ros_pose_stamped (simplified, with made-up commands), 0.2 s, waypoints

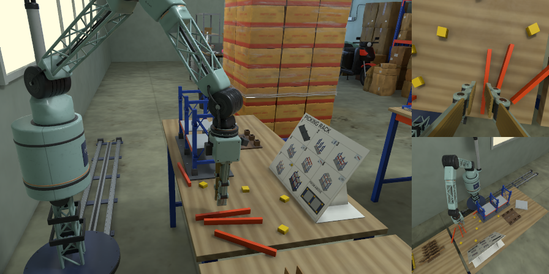R 619 -613 74, -1 2 -100, -10 -99 -2, 24. Base. Camera 294 -1469 658, 28 89 -37, 96 -29 1
pose: {position: {x: 0.6193, y: -0.6133, z: 0.0737}, orientation: {x: -0.999, y: 0.050, z: 0.005, w: 0.009}}
gripper: {position: 0.0236}
base: {forward: 0.0000, left: 0.0000, turn_left: 0.000}

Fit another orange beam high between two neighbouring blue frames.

pose: {position: {x: 0.6253, y: -0.6262, z: 0.0677}, orientation: {x: -0.999, y: 0.039, z: 0.000, w: 0.000}}
base: {forward: 0.0001, left: 0.0002, turn_left: 0.000}
